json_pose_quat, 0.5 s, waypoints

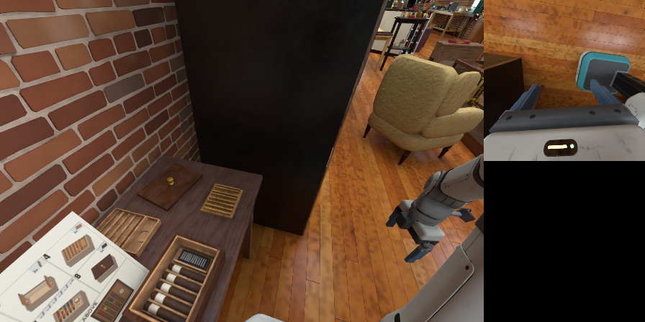R 450 -186 135, 0 1 -100, -98 -22 0, 103. Base. Camera 5 175 707, 74 22 -64, 29 -96 0
{"arm": {"position": [0.450, -0.186, 0.135], "rotation": [0.002, -0.781, 0.625, 0.002], "gripper": 0.103}, "base": [0.000, 0.000, 0.000]}

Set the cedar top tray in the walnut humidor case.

{"arm": {"position": [0.451, -0.186, 0.135]}, "base": [0.108, 0.000, -0.001]}
